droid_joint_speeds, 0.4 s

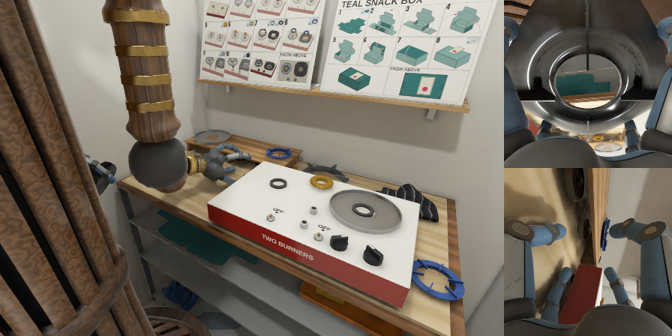R joints -10 -10 -11 78 -85 -62 152, 574 -299 873, 68 -68 -28, -37 -64 68, 100, tips 0 -60 179, 60 0 179, 0 60 179, -60 0 179. L joints -5 -49 -6 138 0 -81 -71, 219 166 947, 14 -10 -98, -17 98 -13, 195, tips 0 126 167, 127 0 167, 0 -127 167, -127 0 167. Torso joints 616. Base. Camera -374 -473 1362, 88 11 -47, 12 -99 -1

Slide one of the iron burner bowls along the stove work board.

[0.04, 0.04, 0.08, -0.01, 0.02, 0.11, -0.07, 0.44, 0.000, -0.005, 0.000, 0.005, 0.000, 0.000, 0.000, 0.005, 0.000, -0.005, 0.000, 0.000, 0.00, 0.00, 0.00, 0.00, 0.00, 0.00, 0.00, 0.00, 0.000, 0.000, 0.000, 0.000, 0.000, 0.000, 0.000, 0.000, 0.000, 0.000, 0.000, 0.000, 0.000, 0.000, 0.000, 0.000]
